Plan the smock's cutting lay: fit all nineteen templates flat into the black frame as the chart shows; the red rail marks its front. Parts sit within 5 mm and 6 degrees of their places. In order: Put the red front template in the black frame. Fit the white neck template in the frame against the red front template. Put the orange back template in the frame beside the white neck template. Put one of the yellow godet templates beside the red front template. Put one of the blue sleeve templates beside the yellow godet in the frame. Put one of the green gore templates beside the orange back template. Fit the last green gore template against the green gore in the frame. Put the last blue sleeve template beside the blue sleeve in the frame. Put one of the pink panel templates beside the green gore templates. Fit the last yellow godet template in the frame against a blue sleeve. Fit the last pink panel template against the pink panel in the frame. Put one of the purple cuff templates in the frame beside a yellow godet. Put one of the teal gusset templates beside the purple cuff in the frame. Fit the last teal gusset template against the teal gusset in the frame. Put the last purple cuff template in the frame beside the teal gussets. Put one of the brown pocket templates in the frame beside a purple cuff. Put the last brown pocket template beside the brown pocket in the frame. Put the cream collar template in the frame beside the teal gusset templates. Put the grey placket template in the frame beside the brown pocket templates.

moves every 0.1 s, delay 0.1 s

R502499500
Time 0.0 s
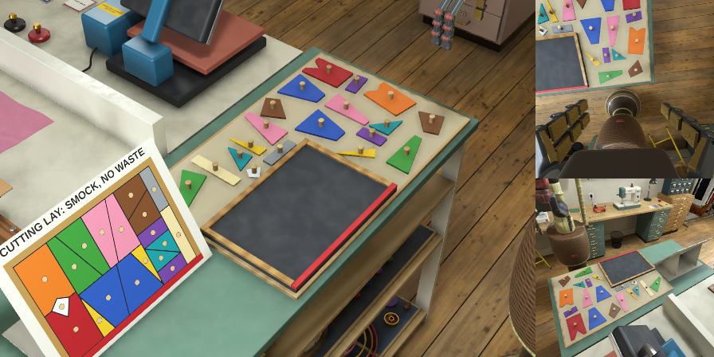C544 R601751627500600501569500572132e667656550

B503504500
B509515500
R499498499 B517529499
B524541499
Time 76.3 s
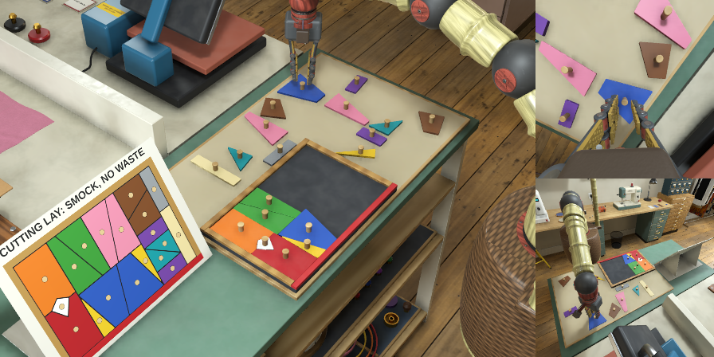C544 R518820685501600501400500509025e582719607

R501510499
R501504499501500501500
hold
hold
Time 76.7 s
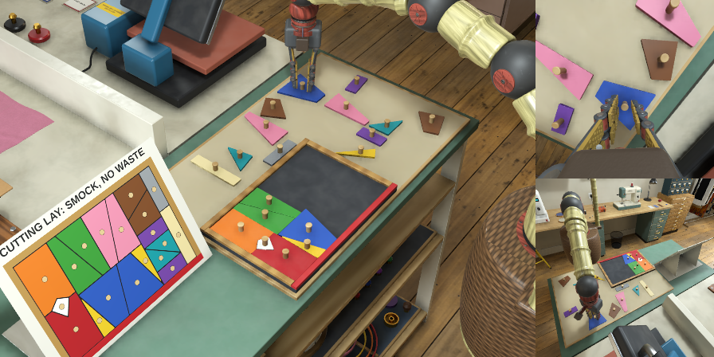C544 R518826685500600501400500509025e582721607

R501497499500500500475
hold
hold
hold
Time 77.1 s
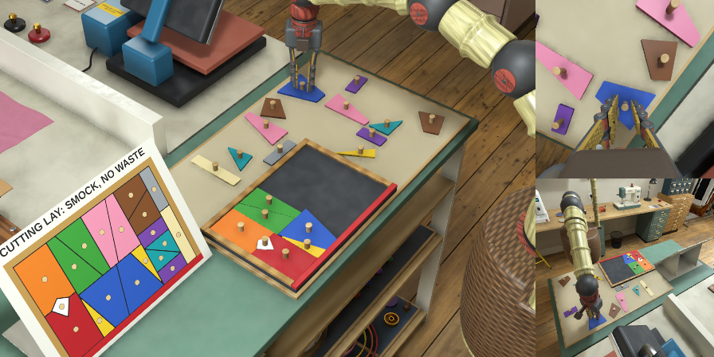C544 R518825685500600501400500509025e582721607

hold
hold
hold
hold
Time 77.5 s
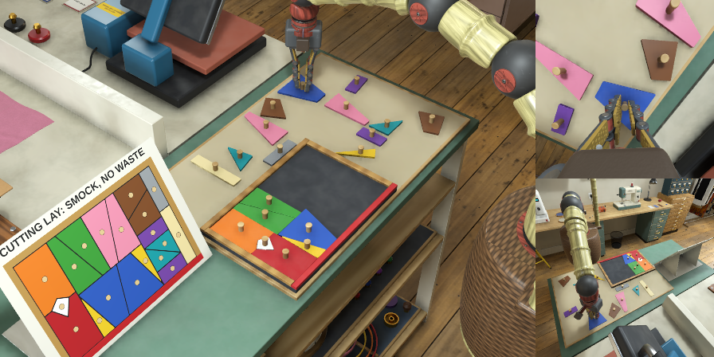C544 R518825685500600501400500509013e582721607

hold
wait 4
R502497499
hold
hold
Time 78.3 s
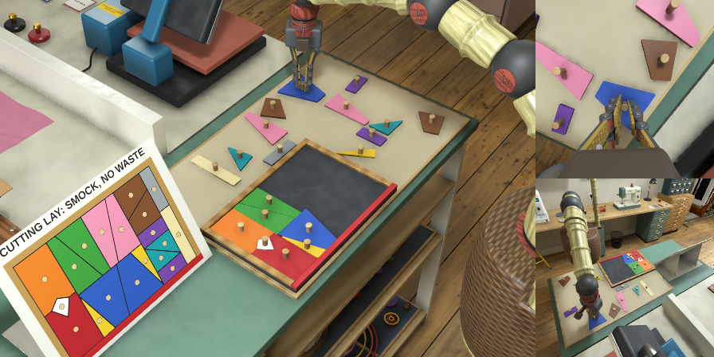C544 R518825685500600501400500509012e582721607

hold
R501485499
R501472498
R502463490500502500500
R505468478500505500500
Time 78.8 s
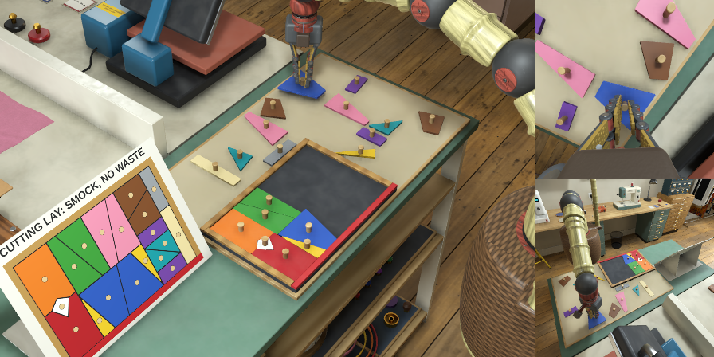C544 R518820685500600502400500510012e583718606

R506477467500510500500
R506486461500516500500
R506494458499522499500
R506496458499528499500
